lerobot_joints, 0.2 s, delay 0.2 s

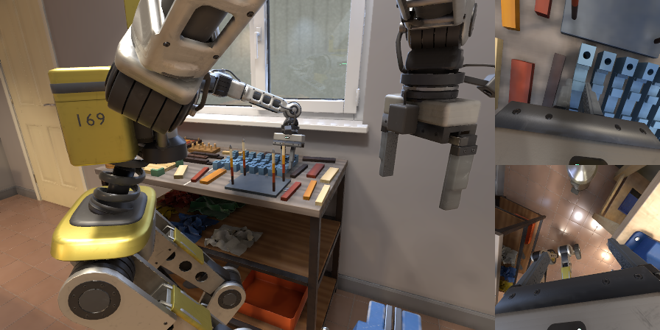R joints -33 131 29 112 -61 68 -141, 398 -284 231, 0 0 -100, 0 -100 0, 110. L joints 79 59 -102 72 -75 75 -121, 443 387 29, -17 -19 -97, -77 63 1, 21. Torso joints 305. Base. Camera 86 -614 402, 19 93 -33, 98 -21 -4
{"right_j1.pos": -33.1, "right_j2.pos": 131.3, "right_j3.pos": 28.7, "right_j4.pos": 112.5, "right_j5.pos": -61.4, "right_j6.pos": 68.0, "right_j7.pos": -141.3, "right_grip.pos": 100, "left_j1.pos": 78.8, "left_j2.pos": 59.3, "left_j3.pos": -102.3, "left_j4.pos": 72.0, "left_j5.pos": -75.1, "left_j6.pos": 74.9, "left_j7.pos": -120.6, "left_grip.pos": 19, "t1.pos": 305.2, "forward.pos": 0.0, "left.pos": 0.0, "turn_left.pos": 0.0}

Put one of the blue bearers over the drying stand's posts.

{"right_j1.pos": -33.1, "right_j2.pos": 131.2, "right_j3.pos": 28.7, "right_j4.pos": 112.5, "right_j5.pos": -61.5, "right_j6.pos": 68.0, "right_j7.pos": -141.3, "right_grip.pos": 100, "left_j1.pos": 84.7, "left_j2.pos": 63.8, "left_j3.pos": -100.6, "left_j4.pos": 81.6, "left_j5.pos": -77.0, "left_j6.pos": 82.3, "left_j7.pos": -121.8, "left_grip.pos": 0, "t1.pos": 305.3, "forward.pos": -0.3, "left.pos": -0.1, "turn_left.pos": 0.0}
